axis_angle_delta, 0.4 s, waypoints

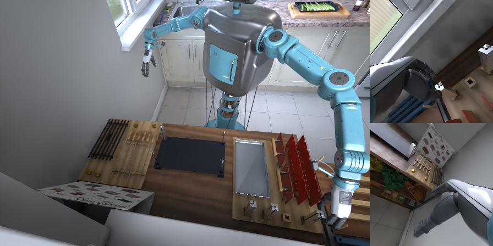R 386 -403 217, 0 0 -100, 90 43 0, 96, tips 15 -12 123, 21 106 124, 4 106 125. L 413 764 174, 0 0 -100, -77 -64 0, 38, tips 15 -20 125, 24 -73 126, 7 -74 126. Base. Camera 869 610 921, -37 -53 -76, -76 65 -8

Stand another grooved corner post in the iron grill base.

right position: 0.0 0.0 0.0; thumb: 0.0 0.0 0.0; index: 0.0 0.0 0.0
left position: -0.2 0.0 -2.3; rotation: 0.73 0.68 0.06 0.3; gripper: 3.8; thumb: 0.0 0.0 0.0; index: 0.0 0.0 0.0; middle: 0.0 0.0 0.0
base: 0.0 0.0 0.0
